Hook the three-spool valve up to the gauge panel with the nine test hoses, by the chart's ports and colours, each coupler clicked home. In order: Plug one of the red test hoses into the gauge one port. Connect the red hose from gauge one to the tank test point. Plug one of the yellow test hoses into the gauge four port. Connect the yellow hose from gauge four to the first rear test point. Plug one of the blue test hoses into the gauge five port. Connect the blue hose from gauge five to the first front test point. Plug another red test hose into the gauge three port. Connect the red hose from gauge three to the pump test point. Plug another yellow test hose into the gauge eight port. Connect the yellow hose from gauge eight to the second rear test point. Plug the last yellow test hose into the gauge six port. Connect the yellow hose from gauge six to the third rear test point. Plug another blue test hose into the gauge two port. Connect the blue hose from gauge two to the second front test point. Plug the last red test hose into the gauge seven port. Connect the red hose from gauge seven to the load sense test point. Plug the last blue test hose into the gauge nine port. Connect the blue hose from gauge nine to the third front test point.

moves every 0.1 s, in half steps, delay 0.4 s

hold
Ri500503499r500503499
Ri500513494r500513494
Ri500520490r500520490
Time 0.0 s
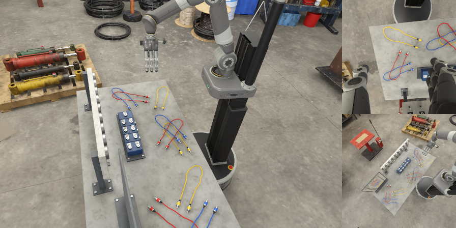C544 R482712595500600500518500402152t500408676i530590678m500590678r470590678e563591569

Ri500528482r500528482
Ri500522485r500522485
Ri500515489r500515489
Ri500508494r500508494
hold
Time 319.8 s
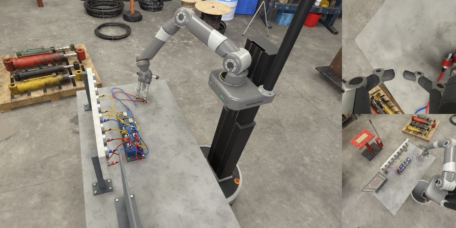C544 R477776611510595529469530410018t500478658i530626656m500519660r470624657e531632587

R508506518i500494506
R511506526e502506506
R513504534i500493506
R516504541i500493506
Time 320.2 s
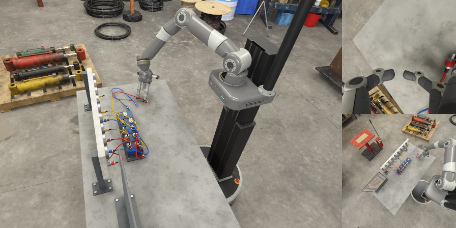C544 R478778613509596527469528409018t500478658i530629653m500519660r470624657e533634589

R512498538i500499501
R506484519i500503498
R500468500
R499456492
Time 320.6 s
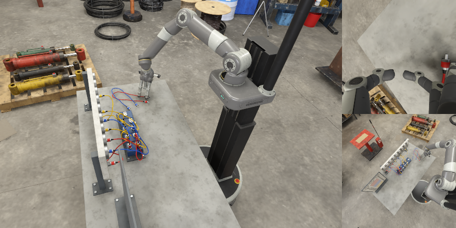C544 R480779619510596528469530410018t500478658i530623659m500519660r470624657e534635591

R498452496i500501499
R500466500i500502498
R500482500
R499492498
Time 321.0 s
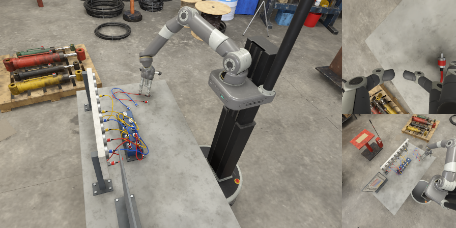C544 R481774622509595529470531410018t500478658i530623658m500519660r470624657e536633592

Ri500503497
R500498500
hold
hold
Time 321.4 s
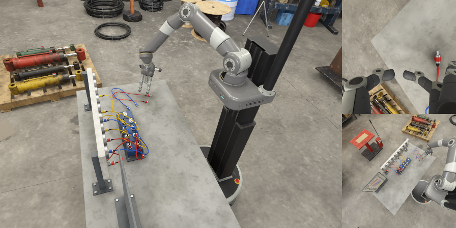C544 R481768622509595529469531410018t500478658i530623659m500519660r470624657e538627591

hold
R499490478500502500500e500490496
R495480459501508502500e496482486
R492482457502536506500e487488480
R494492466505566507500e478504479
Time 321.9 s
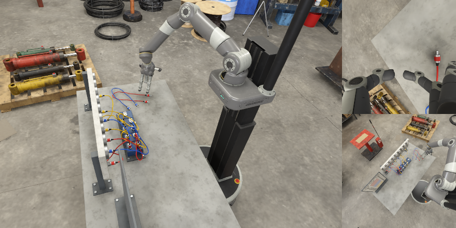C544 R481767622510595529469531410018t500478658i530622659m500519660r470624657e538626591

R493498475508578508500e474514481
R496500480508582509500
R498500481510582509500
R498500481511580506500
